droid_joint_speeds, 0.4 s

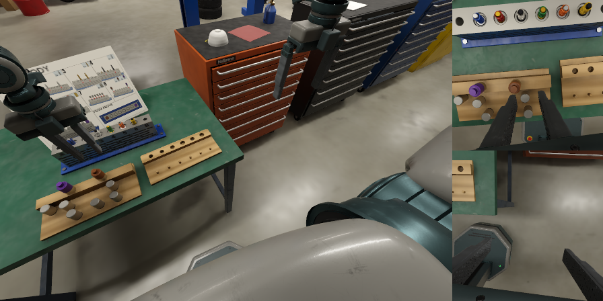R joints -16 127 20 120 -58 73 -142, 453 -396 288, 0 0 -100, 0 -100 0, 128. L joints 98 47 -92 113 -85 91 -104, 556 235 171, 1 0 -100, 17 -98 0, 38. Torso joints 686. Base. Camera 122 -29 582, 55 -23 -80, -39 -92 0

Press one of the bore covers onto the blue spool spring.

[0.00, 0.00, 0.00, 0.00, 0.00, 0.00, 0.00, 0.00, -0.25, 0.09, -0.17, 0.21, -0.32, -0.23, 0.13, 0.70, 0.003, 0.000, 0.000, 0.000]
